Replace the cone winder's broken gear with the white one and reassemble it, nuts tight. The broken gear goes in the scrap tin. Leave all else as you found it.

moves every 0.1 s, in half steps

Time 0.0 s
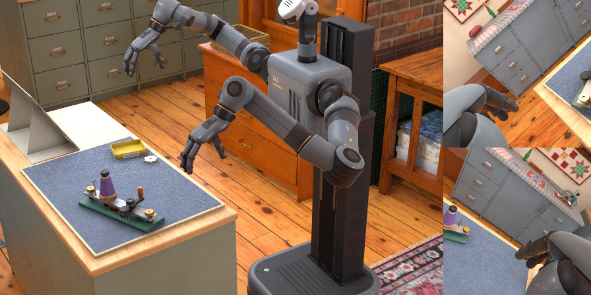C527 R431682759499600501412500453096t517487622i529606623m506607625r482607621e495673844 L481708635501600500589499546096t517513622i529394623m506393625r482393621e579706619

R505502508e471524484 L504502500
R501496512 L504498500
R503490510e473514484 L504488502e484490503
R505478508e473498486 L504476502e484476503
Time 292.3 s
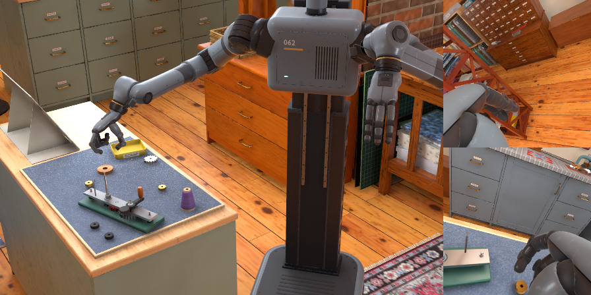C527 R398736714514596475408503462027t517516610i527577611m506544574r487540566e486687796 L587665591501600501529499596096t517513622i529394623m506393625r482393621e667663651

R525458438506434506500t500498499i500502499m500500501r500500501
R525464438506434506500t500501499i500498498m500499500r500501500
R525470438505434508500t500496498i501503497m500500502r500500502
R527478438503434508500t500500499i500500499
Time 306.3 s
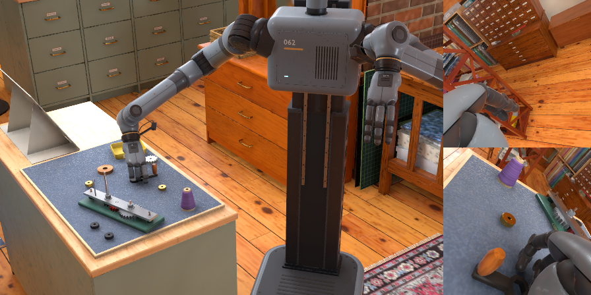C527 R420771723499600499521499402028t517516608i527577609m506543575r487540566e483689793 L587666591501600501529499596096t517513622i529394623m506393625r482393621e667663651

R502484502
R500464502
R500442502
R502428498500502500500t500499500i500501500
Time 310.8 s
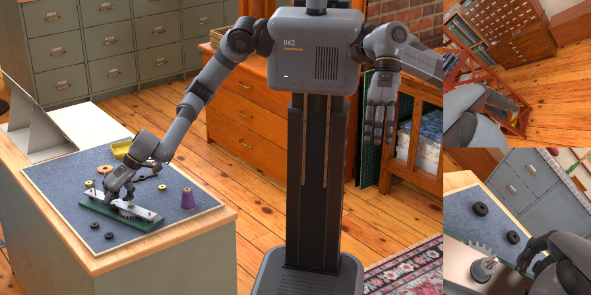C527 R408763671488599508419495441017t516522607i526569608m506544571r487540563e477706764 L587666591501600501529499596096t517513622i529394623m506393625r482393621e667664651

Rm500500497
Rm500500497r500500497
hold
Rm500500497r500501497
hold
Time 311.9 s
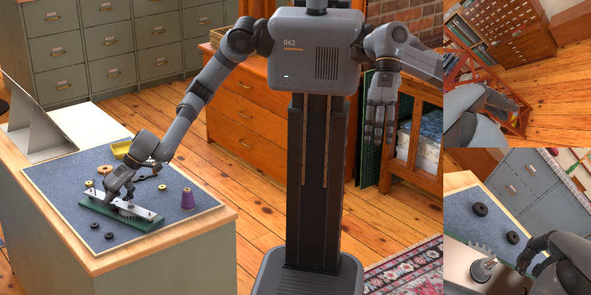C527 R408763671488599508419495441017t516523608i526569608m506545564r486542556e477706764 L587666591501600501529499596096t517513622i529394623m506393625r482393621e667663651

R502496504
R502494504
R502492504
R502490504
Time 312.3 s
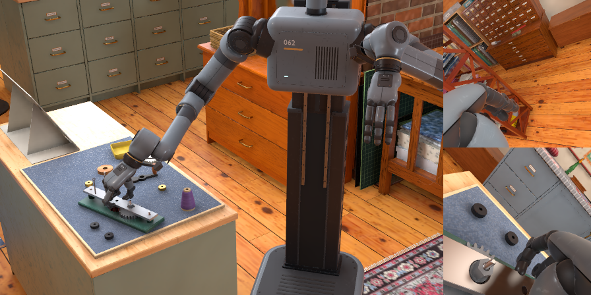C527 R408762671488599508419495441017t516523608i526569608m506545563r486542556e477706765 L587666591501600501529499596096t517513622i529394623m506393625r482393621e667663651

R500488504
R500488504
R502492504
Rt506526488r500501500
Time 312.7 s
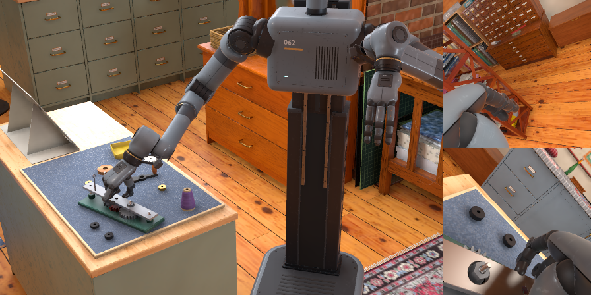C527 R408760671488599508419495441017t516523608i526569608m506545563r486543556e477705765 L587666591501600501529499596096t517513622i529394623m506393625r482393621e667663651

R500498504
hold
R500498504498500498500
R500492504496502494500
R500484504493504491500
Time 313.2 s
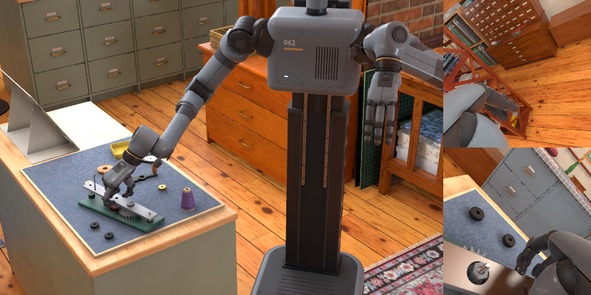C527 R408760671490599507419496442017t516523607i526569608m506545563r486543556e477705765 L587666591501600501529499596096t517513622i529394623m506393625r482393621e667663651

R500476504493504491500
R500470504494502494500
R498456504
R498444504
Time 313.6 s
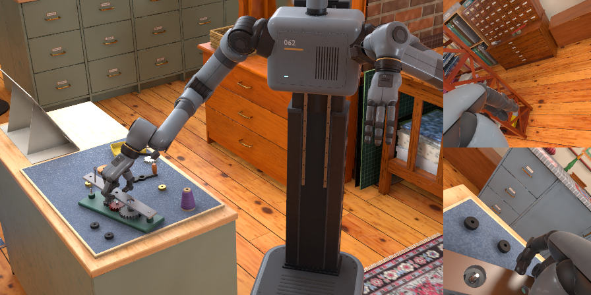C527 R409753671494600504418497443017t516523607i526569608m506545563r486543556e476704767 L587666591501600501529499596096t517513622i529394623m506393625r482393621e667664651

R500440502
R502440504
R502438504e470484482
R504438504
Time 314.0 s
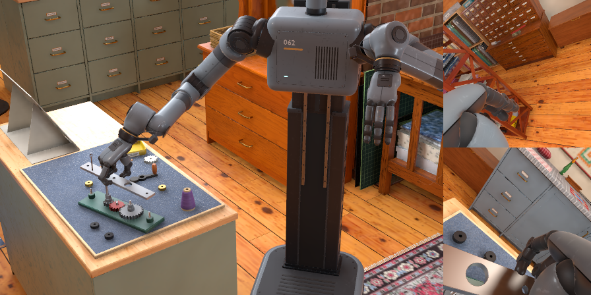C527 R409742671494600503418497443017t515523607i526569608m506545563r486543556e473701768 L587666591501600501529499596096t517513622i529394623m506393625r482393621e667664651

R505442508
R510450519502500500500
R519472543504498504500
R527498566504496506500
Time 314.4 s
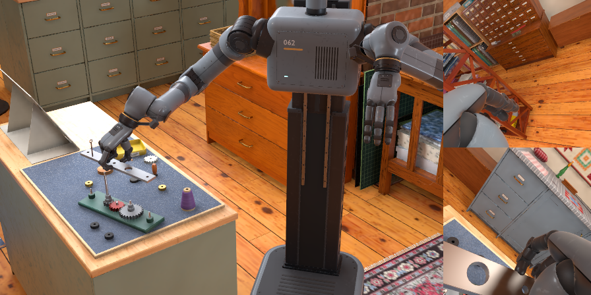C527 R410730674493600504418497443017t515523607i526569608m506545563r486543556e473698773 L587666591501600501529499596096t517513622i529394623m506393625r482393621e667663651

R532530578502496502500
R532556576498498498500t507526488
R525580562498498496500
R522596546498498496500
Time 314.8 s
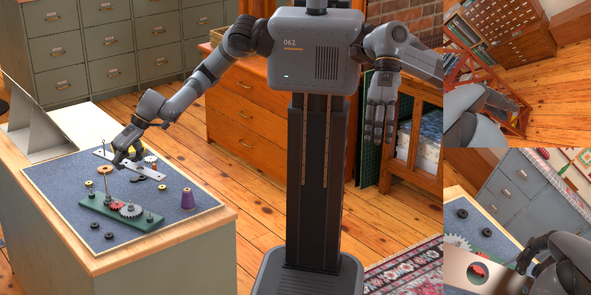C527 R417741691493600505420497440017t516523607i526569608m506545563r486543556e485698786 L587666591501600501529499596096t517513622i529394623m506393625r482393621e667664651

R519598539
R517592535498500498500
R512580525e511518483
R507568515
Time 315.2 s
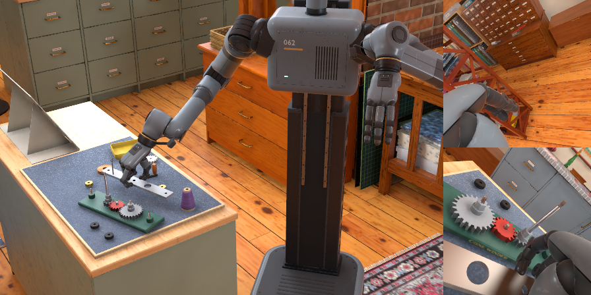C527 R419761698494600504420498440017t516523607i526569608m506545563r486543556e493700788 L587666591501600501529499596096t517513622i529394623m506393625r482393621e667663651

R505550508
R504536504
R502516502
hold
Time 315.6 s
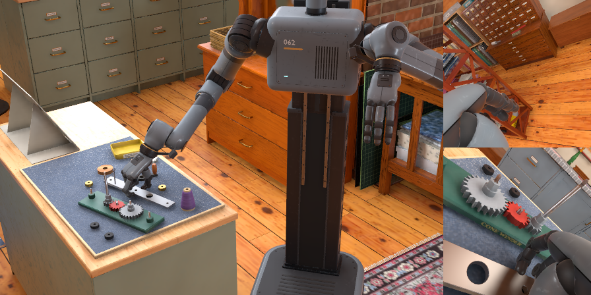C527 R420770699494600504420497440017t516523607i526569608m506545563r486543556e495703786 L587666591501600501529499596096t517513622i529394623m506393625r482393621e667663651

R502500502
hold
hold
R502502502
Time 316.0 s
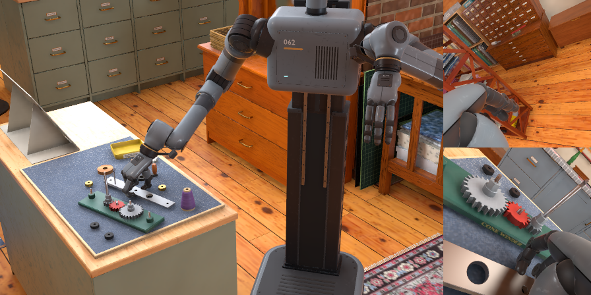C527 R420770699494600504420497440017t516523607i526569608m506545563r486543556e495703786 L587666591501600501529499596096t517513622i529394623m506393625r482393621e667663651

R502506504
R502506504
R502504502
R502504502
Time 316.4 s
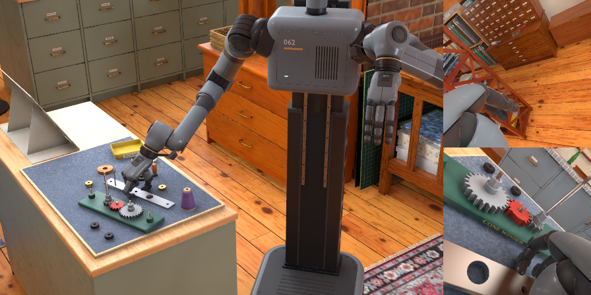C527 R420771699494600504420497440017t516523607i526569608m506545563r486543556e495703785 L587666591501600501529499596096t517513622i529394623m506393625r482393621e667663651

R500504502
R500504502
R502506502t507526488
R500500502
hold
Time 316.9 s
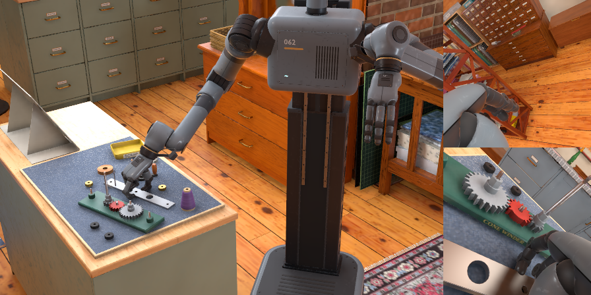C527 R420771699494600504420497440017t516523607i526570608m506545563r486543556e495703785 L587666591501600501529499596096t517513622i529394623m506393625r482393621e667663651

hold
hold
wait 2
Rt505522491i498479490
Rt502509497i499491497
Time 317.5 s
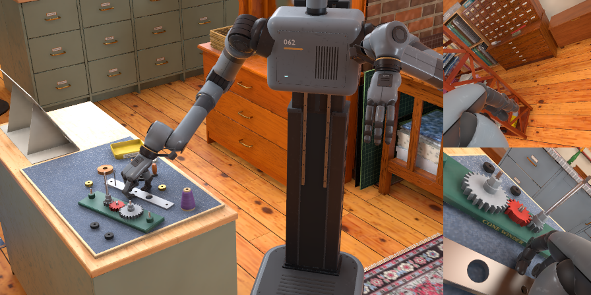C527 R419771699494600504420497440018t517523607i526570609m506545563r486543556e495703785 L587666591501600501529499596096t517513622i529394623m506393625r482393621e667663651

Rt500499500i500499500
R504502502i500501500
Rt500498500
R502502502t500498500i500501500
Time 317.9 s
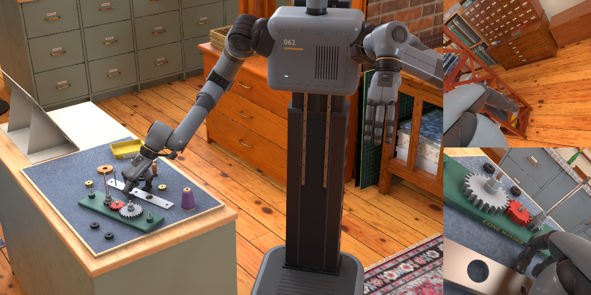C527 R420771699494600503420497440021t517521608i526572609m506545563r486543556e496703785 L587666591501600501529499596096t517513622i529394623m506393625r482393621e667663651

Rt500494501i500504500m500500501r500499501 L502502504
Rt501492501i501507500m500499505r500499505
Rt501492500i501507500m500498507r500497506
Rt501494500i501504500m500499508r500498507
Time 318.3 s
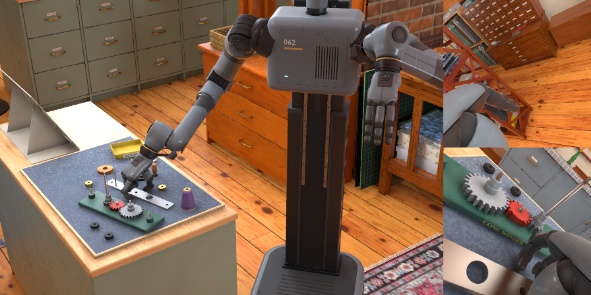C527 R420771699494600504420497440030t517514608i527579609m506543569r487541561e495703785 L587666591501600501529499596096t517513622i529394623m506393625r482393621e667663651

Ri500501500m500500506r500499505
Ri500499500m500501504r500500504
Rt500498499
Rm500500502
Rt500499499m500500501r500500501
hold
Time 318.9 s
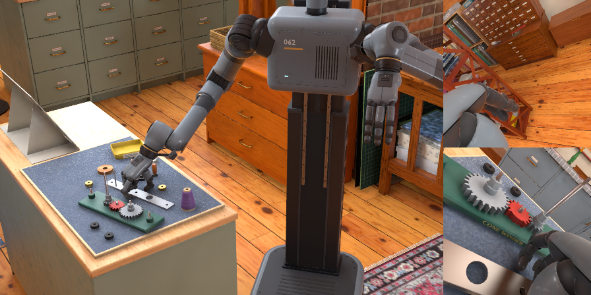C527 R420771699494600504420497440031t518513608i527578609m506543575r487541566e495703785 L587666591501600501529499596096t517513622i529394623m506393625r482393621e667663651

R502492504
R502480504t500499499
R500466502t500501499
R500460502
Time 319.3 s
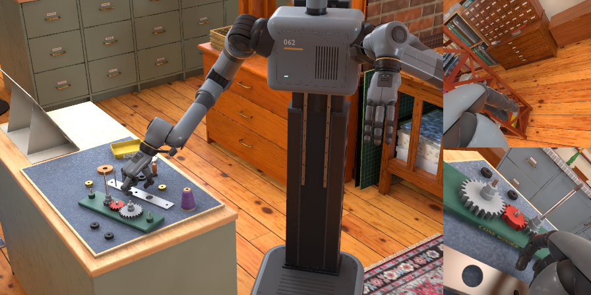C527 R420766699494600503420497440031t518513608i527578609m506544575r487541567e495702787 L587666591501600501529499596096t517513622i529394623m506393625r482393621e667663651

R500464502t500501500
R502474502
R502488502
hold
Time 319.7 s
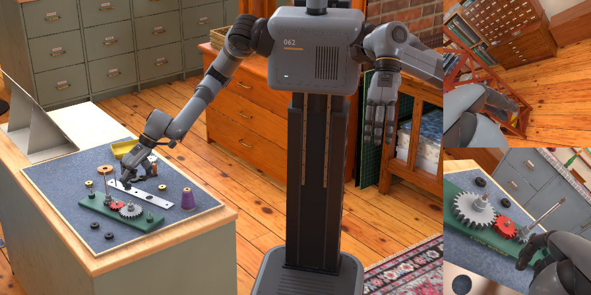C527 R420760698494600503420497440030t518515608i527578609m506544575r487541567e494700788 L587666591501600501529499596096t517513622i529394623m506393625r482393621e667663651

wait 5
R500502502i500500501
Rt499497506i500505508
Rt499488513i501516515
Rt499478514i501520514
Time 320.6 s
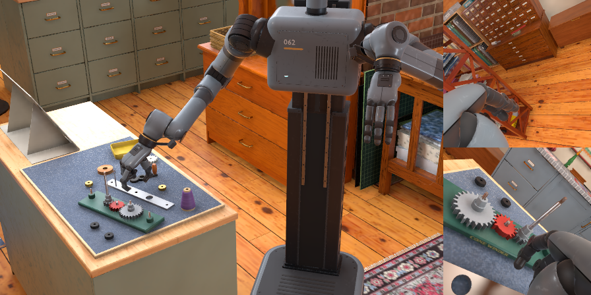C527 R420761698494600504420497440037t517511614i527585618m506544575r487541567e494700788 L587666591501600501529499596096t517513622i529394623m506393625r482393621e667663651

Rt500477508i502520506
hold
Rt501493499
hold
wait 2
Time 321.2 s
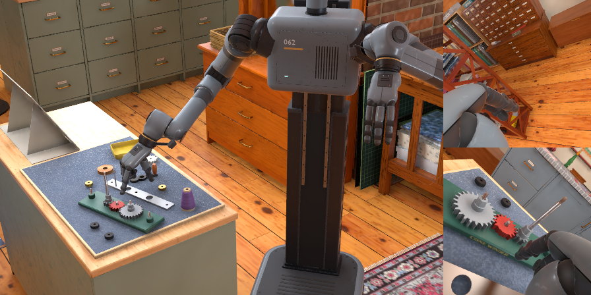C527 R420761698494600504420497440070t517488622i529605624m506544575r487541567e494700788 L587666591501600501529499596096t517513622i529394623m506393625r482393621e667663651

R502488504
R502474504
R502468502
R502466502
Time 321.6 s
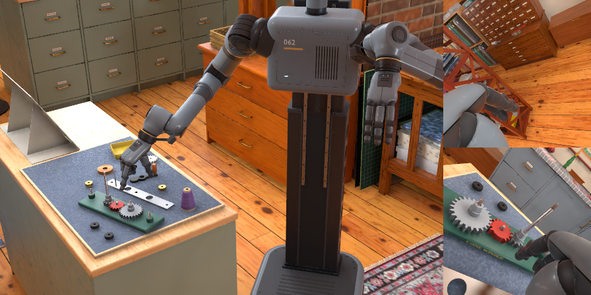C527 R420756699494600503420497440070t517488622i529605624m506544575r487541567e493699790 L587666591501600501529499596096t517513622i529394623m506393625r482393621e667663651

R500466502
R500466502
R502466502
R502466504
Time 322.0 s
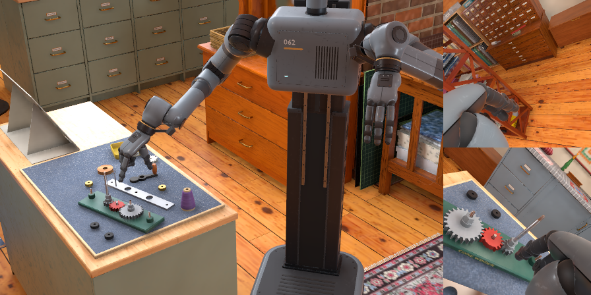C527 R420748698494600504420497440070t517488622i529605624m506544575r487541567e492696791 L587666591501600501529499596096t517513622i529394623m506393625r482393621e667663651

R502466502e471494488
R502466502
R500468502
R502468502
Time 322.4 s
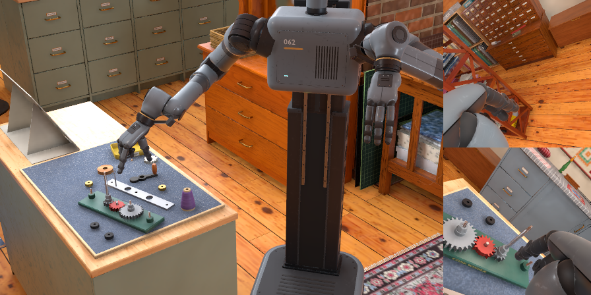C527 R420740698494600504420497440070t517488622i529605624m506544575r487541567e490694793 L587666591501600501529499596096t517513622i529394623m506393625r482393621e667663651

R502466502
R502466504
R500466502
R500468500t499505501i499493501
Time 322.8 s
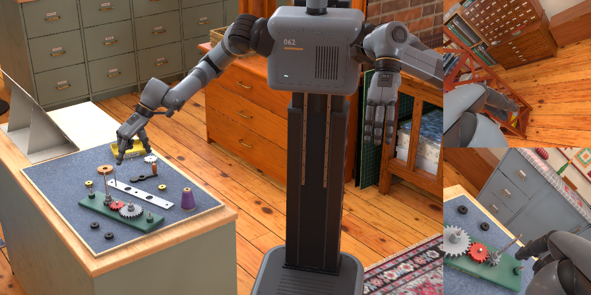C527 R420732698494600504420497440070t517488622i529605624m506544575r487541567e489692794 L587666591501600501529499596096t517513622i529394623m506393625r482393621e667663651

R498468494t500511501i499488501
R495472488502498502500t500514502i499485501
R490478477504496504500i499489500
R487486467504494504500t500506500i500495500
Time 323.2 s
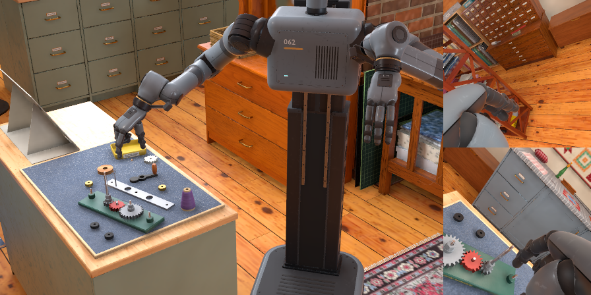C527 R419726696493600505421497439052t517499625i528591625m506544575r487541567e484691791 L587666591501600501529499596096t517513622i529394623m506393625r482393621e667663651

R483494461504494506500t500504498i500497500e438500449
R483498461504494506500t499500500i500494500
R483502461504494506500t500517500i498478498m500500498r500500498
R483502461504494506500t500502500i500501500m500501500r500499500
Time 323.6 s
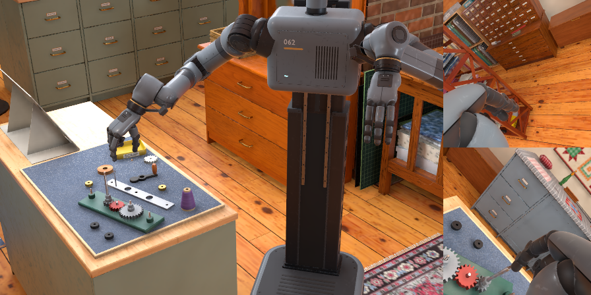C527 R414725686488599508424497435040t517506624i527581625m506544574r487541566e475691784 L587666591501600501529499596096t517513622i529394623m506393625r482393621e667663651

R483500461504494506500t501516499i500490499m500500499r500500499
R485502461504492506500t500494499i501512500m500500501r500500501
R485506461505492508500
R485510465505494508500i501510500
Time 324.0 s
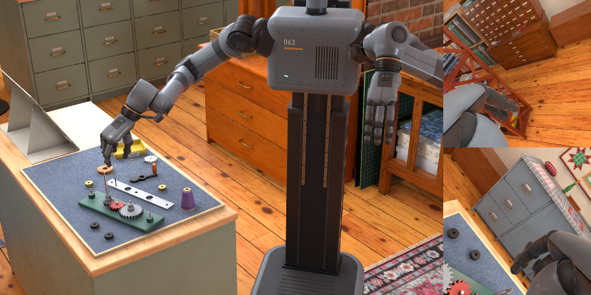C527 R410725678484598512427496432032t517513624i527580625m506544574r487540566e468691776 L587666591501600501529499596096t517513622i529394623m506393625r482393621e667663651

R490518473502496504500
R492528481500496502500t500498500
R497534492500498502500
R502536500e490508473
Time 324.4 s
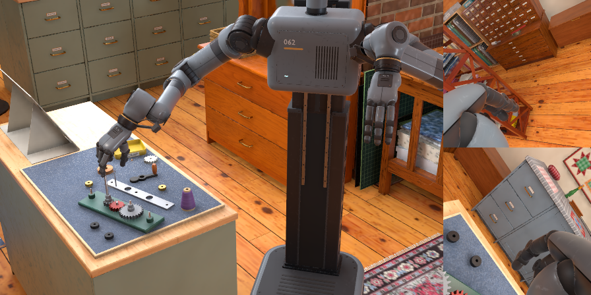C527 R407730672481597513429496430043t517506624i527587625m506544575r487540567e466692771 L587666591501600501529499596096t517513622i529394623m506393625r482393621e667663651

R502536502
R502536502
R502536502
R502536502
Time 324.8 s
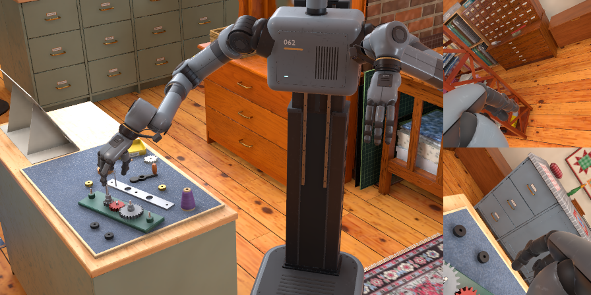C527 R407737672481597513429495430043t517506624i527587625m506544575r487540567e467693771 L587666591501600501529499596096t517513622i529394623m506393625r482393621e667664651

R502536504
R504536504
R502536504
R502536502
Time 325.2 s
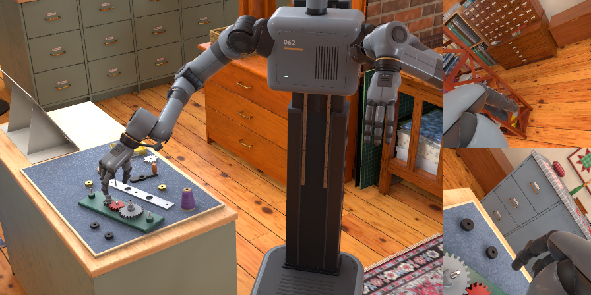C527 R407746672481597513429495430043t517506624i527587625m506544575r487540567e469696770 L587666591501600501529499596096t517513622i529394623m506393625r482393621e667664651

R502536504
R502534502
R502534502
R502530502
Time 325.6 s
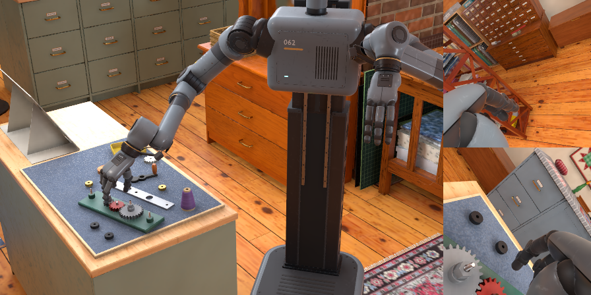C527 R407754672481597513429495430043t517506624i527587625m506544575r487540567e471698769 L587666591501600501529499596096t517513622i529394623m506393625r482393621e667664651

R502516504
R502506504
hold
hold
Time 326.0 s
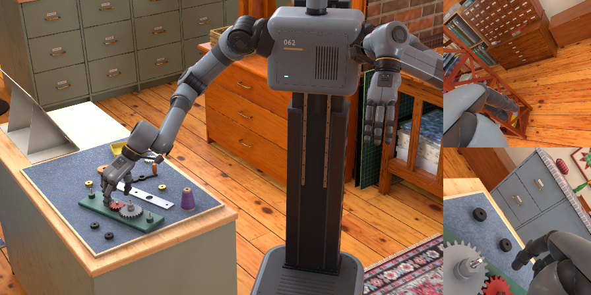C527 R407756672481597513429495430043t517506624i527587625m506544575r487540567e471699768 L587666591501600501529499596096t517513622i529394623m506393625r482393621e667664651

R502514502
R502528502500498500500
R502532504
R502526504
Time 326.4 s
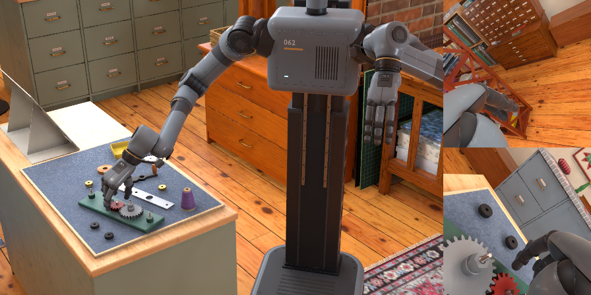C527 R407760672481597513429495429043t517506624i527587625m506544575r487540567e472700767 L587666591501600501529499596096t517513622i529394623m506393625r482393621e667664651

R502516504
R502504502
hold
Rt500502500i500496500
Rt500504500i499494500
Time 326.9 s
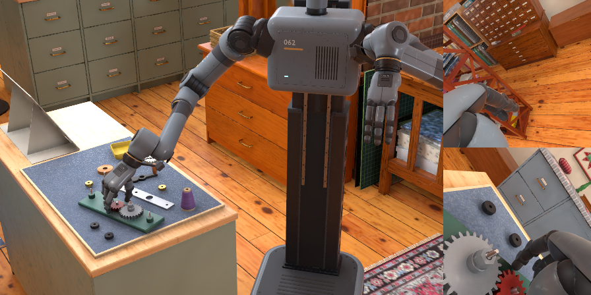C527 R407762672480597513429495429043t517506624i527586625m506544575r487540567e473701767 L587666591501600501529499596096t517513622i529394623m506393625r482393621e667664651

hold
Ri500495500
Rt500502500i500495500
Rt500502500i500495500
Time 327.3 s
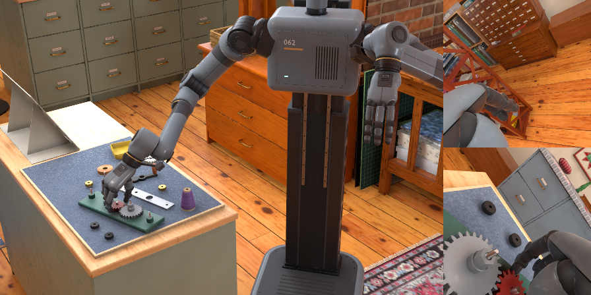C527 R407762672480597513429495429035t517509624i526579625m506544575r487540567e473701767 L587666591501600501529499596096t517513622i529394623m506393625r482393621e667664651

Rt500503500i500495500
Rt500503500i500501500
Rt500504500i500501500
Rt500504500
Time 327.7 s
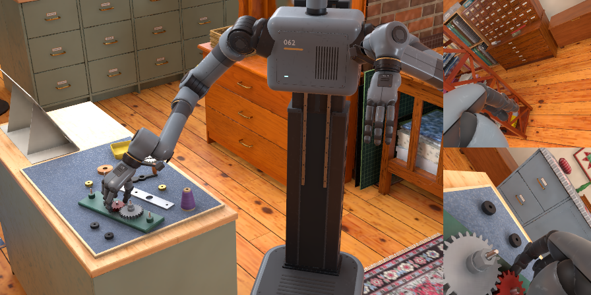C527 R407762672480597513429495429031t517514624i526578625m506544575r487540567e473701767 L587666591501600501529499596096t517513622i529394623m506393625r482393621e667664651

Rt500504500
Rt500504500
Rt500504500
Rt500504500
Rt500504500
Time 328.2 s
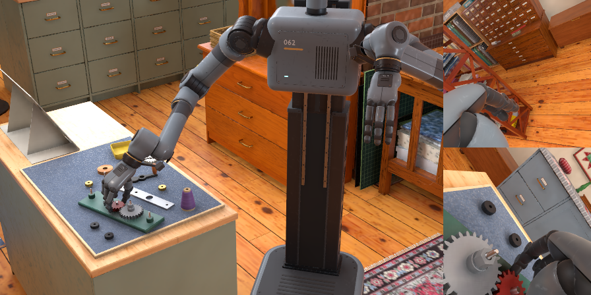C527 R407762672480597513429495429026t517519624i526579625m506544575r487540567e473701767 L587666591501600501529499596096t517513622i529394623m506393625r482393621e667664651

Rt500504500
Rt500502500i500496500
Rt500508499i499489499m500500498r500500498
Rt501513497i499484497m500500497r500500497
Rt501514497i499485497
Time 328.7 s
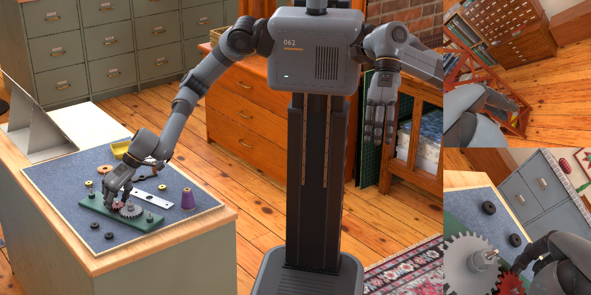C527 R407762672480597513429495429023t516520624i526576625m506544572r487540564e473701767 L587666591501600501529499596096t517513622i529394623m506393625r482393621e667664651

Rt502516497i499484497m500500497r500500497
Rm500500497r500500497
Rt503516497m500500497
Rm500500497r500500497
hold
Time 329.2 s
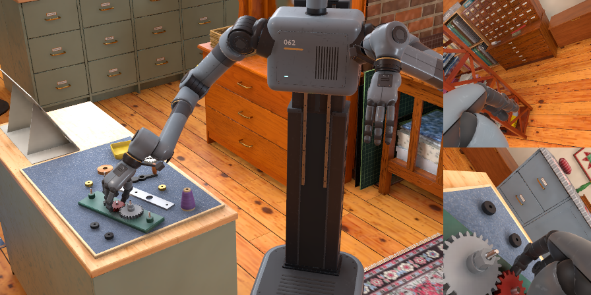C527 R407762672480597513429495429022t516521624i526576625m506544569r487540561e473701767 L587666591501600501529499596096t517513622i529394623m506393625r482393621e667664651

R500498502m500500497r500500497
R500484502
R500466504m500500497r500501498
R500450504
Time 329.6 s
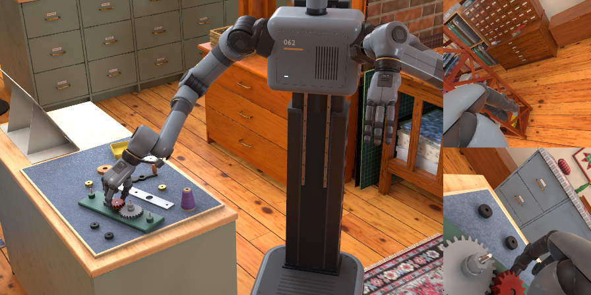C527 R407758672480597513429495429023t516521624i526576625m506544566r487541558e472700768 L587666591501600501529499596096t517513622i529394623m506393625r482393621e667664651

R502444504e477482488
R502442504m500501499r500501499e475482488
R500440502e477486484
R502442502e476486482
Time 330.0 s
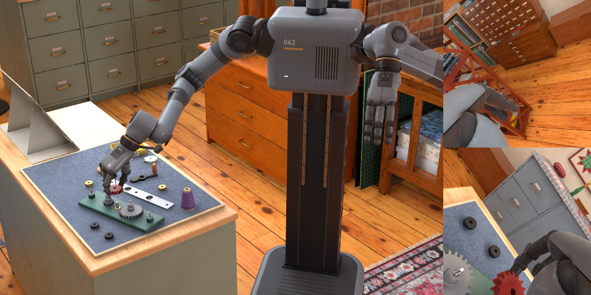C527 R407747672480597513430495429023t516521624i526576625m506544564r487542557e469695770 L587666591501600501529499596096t517513622i529394623m506393625r482393621e667664651

R502442502
R502442504
R502442506
R501446516500504500500
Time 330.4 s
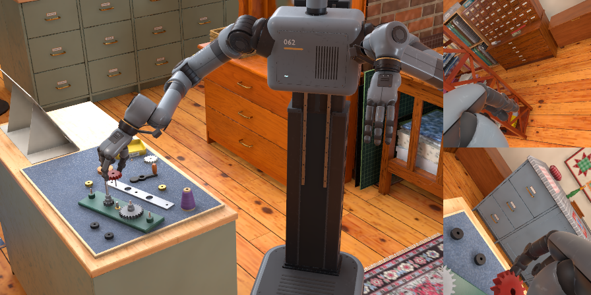C527 R407732672480597513430495429023t516521624i526576625m506545564r487542557e466691772 L587666591501600501529499596096t517513622i529394623m506393625r482393621e667663651

R500454530500510500500
R500476556500518500500
R498498580500524500500
R498514596500528500500
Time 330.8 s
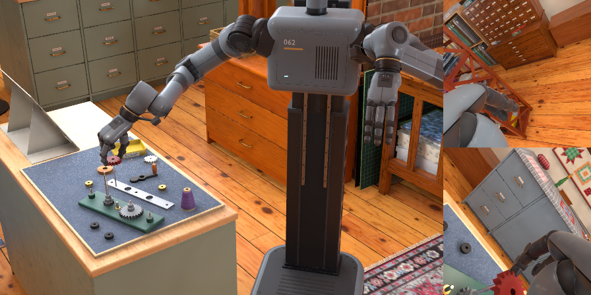C527 R407726683482597515422495438023t516521624i526576625m506545564r487542557e470691779 L587666591501600501529499596096t517513622i529394623m506393625r482393621e667663651

R496524605502532500500
R497532609502532500500e532504530
R497536609500532500500e534504527
R496536607500532500500t504516497r500501500e536508521
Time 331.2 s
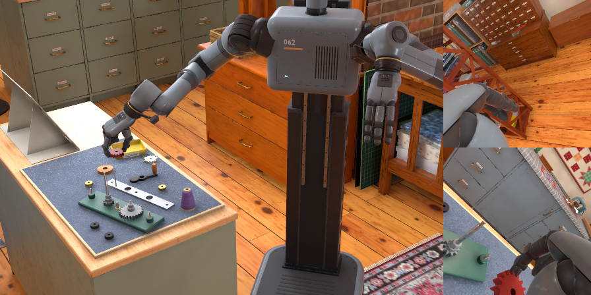C527 R406731704485597519410495456023t516521624i526576625m506545564r487542557e482691790 L587666591501600501529499596096t517513622i529394623m506393625r482393621e667663651

R496536607500532500500e533508515
R497536609502532500500e531508514
R499536608502532500500e529508510
R496534605500532500500e527508506
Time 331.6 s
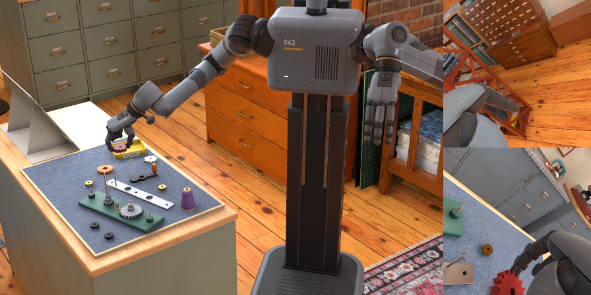C527 R405740730491597522402495482023t517521624i526576625m506545564r486543557e494691797 L587666591501600501529499596096t517513622i529394623m506393625r482393621e667664651

R496536607500532500500e524508502
R497536609500532500500e522510500
R496536607500532500500e516510497
R496534605502532500500e512510495
